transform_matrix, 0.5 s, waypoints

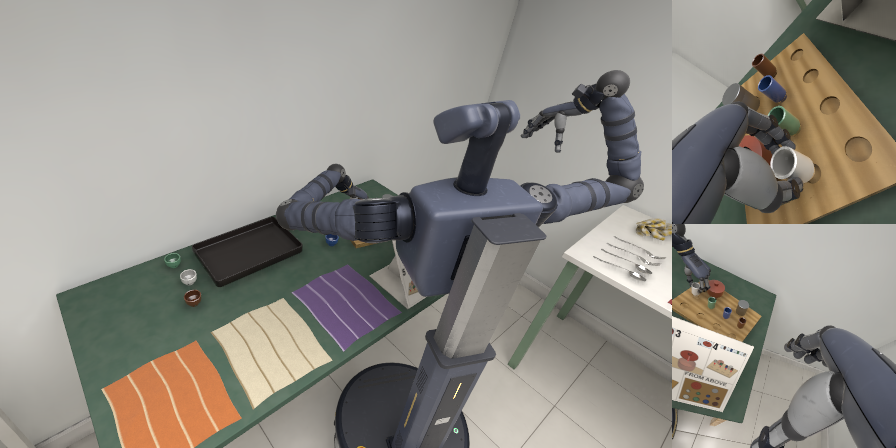R 260 -361 1322, -6 13 -99, 97 25 -3, 96, tips 15 -12 123, 21 106 124, 4 106 125, -13 107 122, -28 104 102. L 560 93 887, 0 0 -100, -20 98 0, 27, tips 15 -24 124, 24 -67 125, 6 -66 125, -10 -43 56, -22 -42 51. Base. Camera -630 534 1760, 77 -23 -59, -24 -97 7
right matrix: -0.241 0.968 -0.064 0.260 0.960 0.248 0.128 -0.361 0.140 -0.031 -0.990 1.322; gripper: 0.096; thumb: 0.015 -0.012 0.123; index: 0.021 0.106 0.124; middle: 0.004 0.106 0.125; ring: -0.013 0.107 0.122; little: -0.028 0.104 0.102
left matrix: -0.979 -0.202 -0.001 0.560 -0.202 0.979 0.001 0.093 0.001 0.001 -1.000 0.887; gripper: 0.027; thumb: 0.015 -0.024 0.124; index: 0.024 -0.067 0.125; middle: 0.006 -0.066 0.125; ring: -0.010 -0.043 0.056; little: -0.022 -0.042 0.051
base: 0.000 0.000 0.000

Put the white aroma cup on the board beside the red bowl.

right matrix: -0.234 0.970 -0.068 0.259 0.962 0.241 0.129 -0.361 0.141 -0.035 -0.989 1.322
left matrix: -0.979 -0.203 0.002 0.560 -0.203 0.979 -0.001 0.093 -0.002 -0.001 -1.000 0.879; gripper: 0.012; thumb: 0.017 -0.037 0.121; index: 0.022 -0.057 0.123; middle: 0.006 -0.062 0.124; ring: -0.011 -0.042 0.056; little: -0.021 -0.042 0.051
